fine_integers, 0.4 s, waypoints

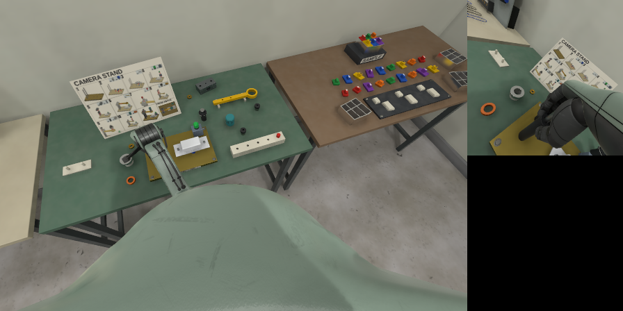R 587 334 148, 0 2 -100, 81 58 1, 18, tips 19 34 149, 31 71 150, 8 71 150, -13 51 68. Base. Camera 95 -4 942, 49 -3 -87, -6 -100 0
58669,33395,14793,-14324,-27863,-264,1818,1888,3375,14882,3110,7091,15041,773,7115,14954,-1333,5135,6784,0,0,0

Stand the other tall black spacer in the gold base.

58664,33405,14668,-14340,-27871,-229,2072,1890,3270,14881,3109,7193,15042,774,7225,14953,-1329,5051,6831,-21,0,-4
